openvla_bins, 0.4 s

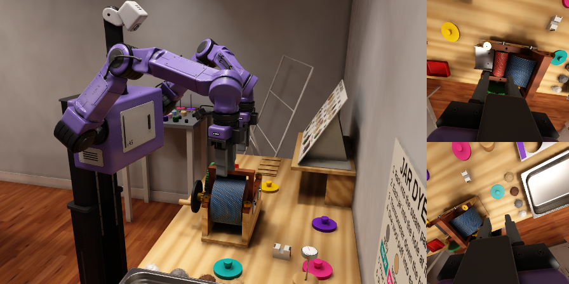R 32 69 995, 0 95 32, -51 28 -82, 32. L 101 11 1301, 0 94 33, -30 31 -90, 38. Base. Camera 695, 0 -95 -32

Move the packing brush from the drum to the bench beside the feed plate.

128 128 128 128 128 128 86 103 157 75 128 123 126 103 128 128 128
